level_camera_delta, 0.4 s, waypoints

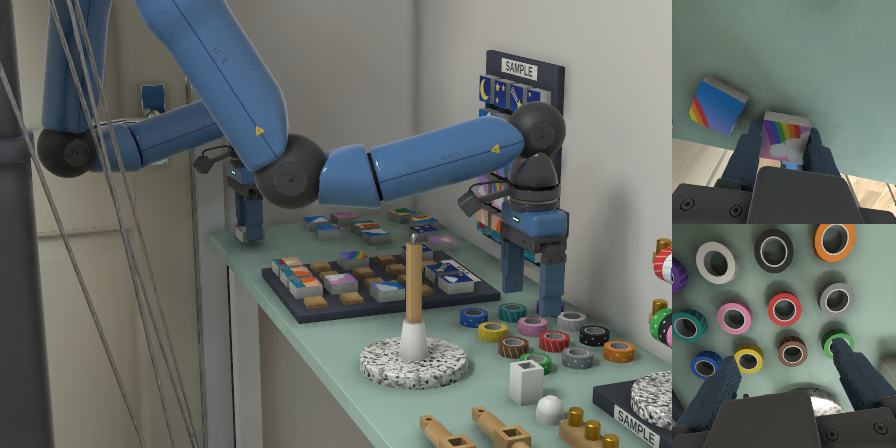R 254 491 1424, 0 100 0, 32 0 -95, 94. L -163 538 1941, 0 100 0, 38 0 -92, 41. Base. Camera 568, 0 26 96, 100 1 0

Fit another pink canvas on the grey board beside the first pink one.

R500500500 L522454461500502501490 B500500500
